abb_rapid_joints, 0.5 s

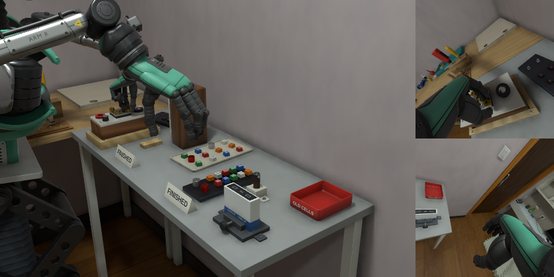R joints 84 138 -53 139 90 -75 48, 261 -479 343, 1 -1 -100, 77 -63 1, 60, tips 15 9 124, 21 84 125, 4 84 125, -12 85 122, -27 87 109. L joints 97 57 -106 105 70 -108 153, 444 341 115, 0 0 -100, 26 -97 0, 22, tips 15 -29 125, 24 -65 125, 7 -65 125, -10 -40 66, -22 -39 59. Torso joints 263. Base. Camera -43 -1186 645, 43 82 -39, 88 -47 -3
T_ROB_R: MoveAbsJ [83.6,137.6,-53.5,139.2,89.9,-74.5,47.5], vmax, fine, tool0;
T_ROB_R: g_MoveTo 59.9;
T_ROB_R: Set_thumb [15.2,9.4,124.2];
T_ROB_R: Set_index [21.0,84.2,125.4];
T_ROB_R: Set_middle [4.1,84.5,125.3];
T_ROB_R: Set_ring [-12.4,85.1,121.7];
T_ROB_R: Set_little [-27.4,86.5,109.4];
T_ROB_L: MoveAbsJ [96.9,57.3,-106.3,104.7,69.6,-107.8,152.5], vmax, fine, tool0;
T_ROB_L: g_MoveTo 21.5;
T_ROB_L: Set_thumb [15.1,-28.6,124.7];
T_ROB_L: Set_index [23.8,-65.1,125.4];
T_ROB_L: Set_middle [6.5,-65.1,125.3];
T_ROB_L: Set_ring [-9.9,-40.3,65.7];
T_ROB_L: Set_little [-21.6,-38.5,59.0];
Set_torso [263.4];
Set_base [0.0,0.0,0.0];

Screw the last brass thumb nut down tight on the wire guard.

T_ROB_R: MoveAbsJ [83.6,137.5,-53.5,139.2,89.9,-74.5,47.5], vmax, fine, tool0;
T_ROB_R: g_MoveTo 60.5;
T_ROB_R: Set_thumb [15.2,8.8,124.4];
T_ROB_R: Set_index [21.0,84.6,125.5];
T_ROB_R: Set_middle [4.1,84.7,125.3];
T_ROB_R: Set_ring [-12.4,84.9,121.7];
T_ROB_R: Set_little [-27.4,86.6,109.4];
T_ROB_L: MoveAbsJ [96.9,57.4,-106.4,104.7,69.3,-107.5,152.3], vmax, fine, tool0;
T_ROB_L: g_MoveTo 7.9;
T_ROB_L: Set_thumb [14.8,-34.5,124.4];
T_ROB_L: Set_index [23.8,-55.4,125.5];
T_ROB_L: Set_middle [6.5,-61.5,125.4];
T_ROB_L: Set_ring [-10.0,-40.7,65.4];
T_ROB_L: Set_little [-21.3,-38.6,59.1];
